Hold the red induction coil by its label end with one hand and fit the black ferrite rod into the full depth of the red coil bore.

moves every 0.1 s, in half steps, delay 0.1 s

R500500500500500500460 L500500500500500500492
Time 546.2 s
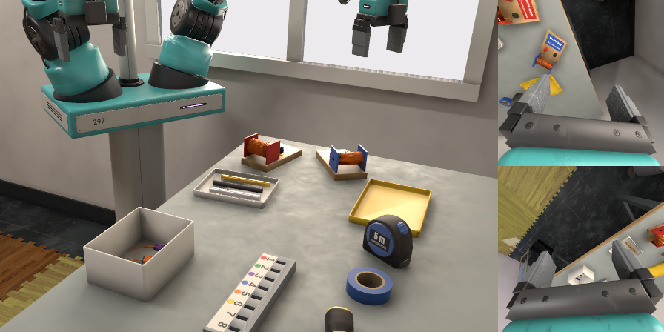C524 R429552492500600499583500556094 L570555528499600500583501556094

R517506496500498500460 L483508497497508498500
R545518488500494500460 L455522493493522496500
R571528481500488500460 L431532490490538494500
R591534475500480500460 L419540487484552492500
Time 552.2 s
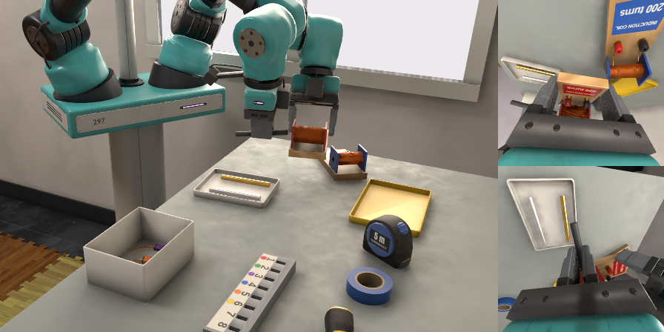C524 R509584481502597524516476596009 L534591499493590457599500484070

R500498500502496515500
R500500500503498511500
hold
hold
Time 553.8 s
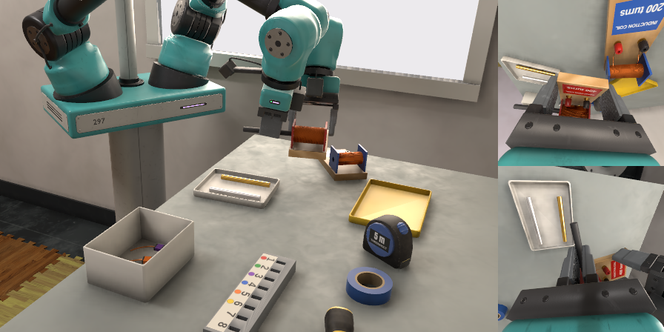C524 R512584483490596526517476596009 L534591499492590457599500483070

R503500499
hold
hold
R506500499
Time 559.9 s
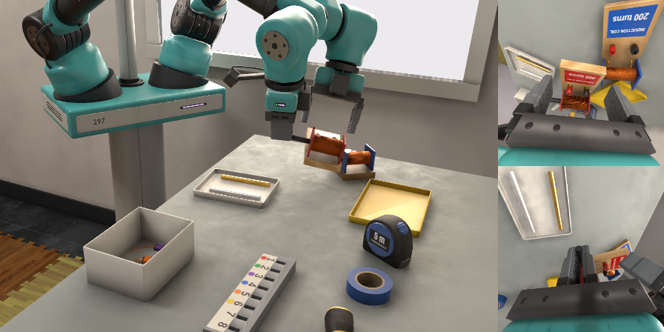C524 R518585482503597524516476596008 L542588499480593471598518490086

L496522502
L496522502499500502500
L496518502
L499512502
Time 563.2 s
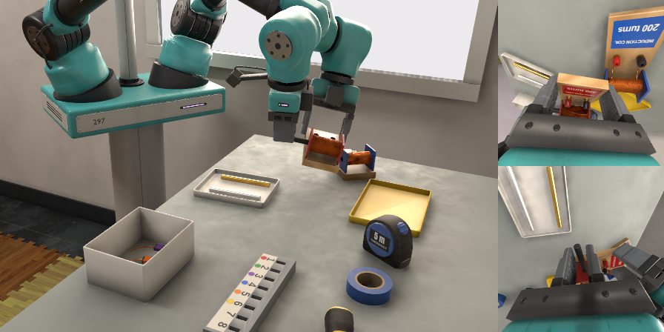C524 R519585482503597524516476596019 L540594500480593471598518490070

R461498502501496513500 L490496501
R460498503502496515500 L490496501
R460498503504494517500 L490496501
R465498504503494514500
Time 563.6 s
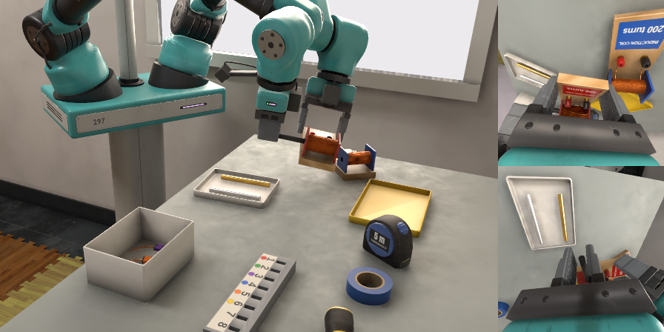C524 R511585482492596526515476596019 L538593500480593471598518490070

R472498504501498510500 L496498500
R482498503
R490498501501498503500
hold
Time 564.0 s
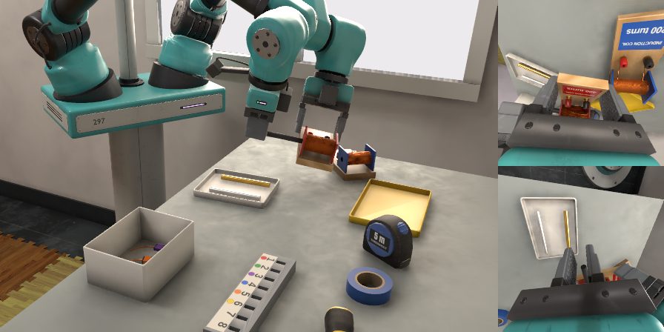C524 R505585483486596526515476596019 L537593500480593471598518490070

hold
R500500500500500500481
hold
hold
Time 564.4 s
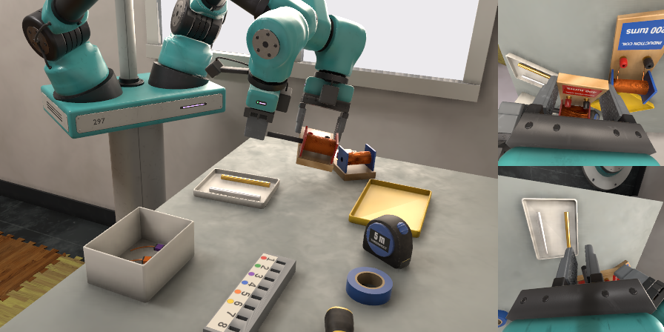C524 R505585483486595526514476596012 L537593500480593471598518490070

hold
hold
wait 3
L500496500
hold
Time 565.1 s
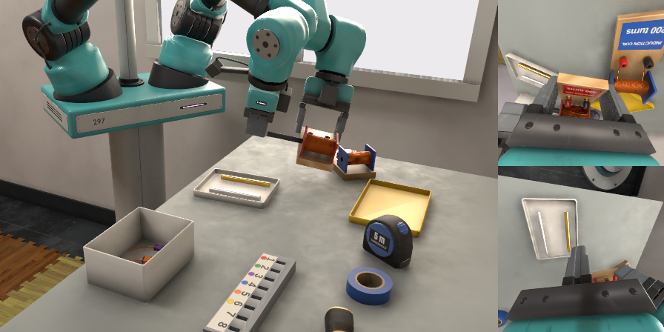C524 R505585483486595526514476596000 L537593500480593471598518490070

L500496500
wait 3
R503500499
R507502500
R512502500
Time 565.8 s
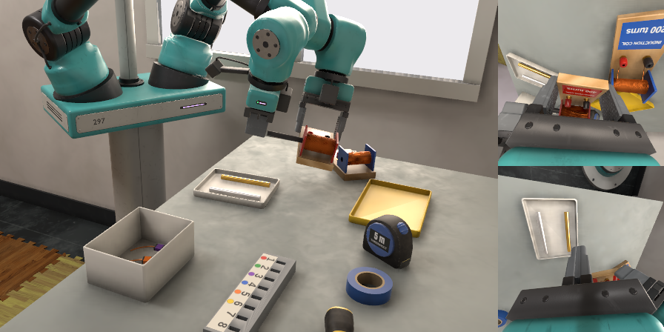C524 R505585483486595526514476596000 L537593500480593471598518490070

R513502499
R513502499
R512504500
R512502500
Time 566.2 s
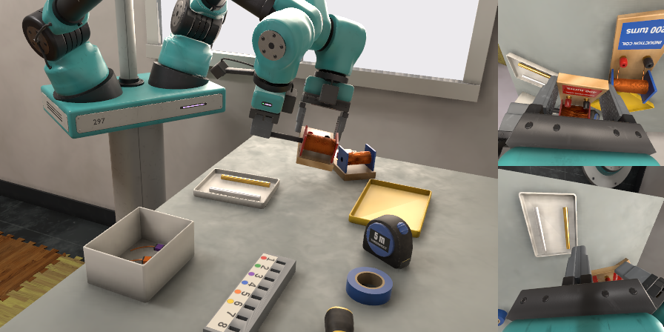C524 R508585483486595526514476596000 L537593500480593471598518490070

R511502497
R511502497
R510502499
R512502500
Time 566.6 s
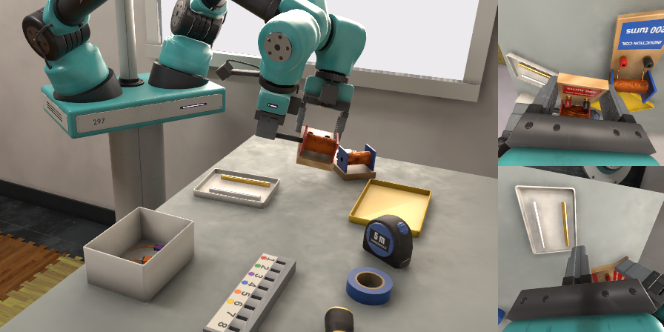C524 R510585482486595526514476596000 L537593500480593471598518490070

R513502499
R511502497
R508502498
R507502500
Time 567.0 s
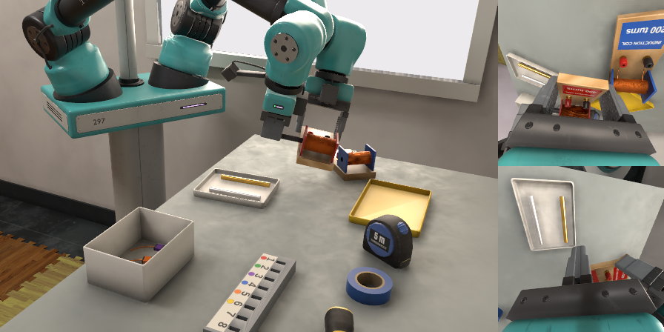C524 R513586482486595526514476596000 L537593501480593471598518490070

R507502500
R509502501
R509502501
R500500500 L500500500500500500500
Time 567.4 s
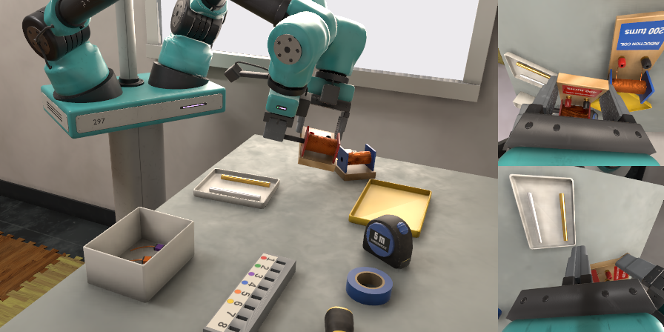C524 R514586482485595526514476596000 L538593501480594471598518492070

R497500501
hold
hold
hold
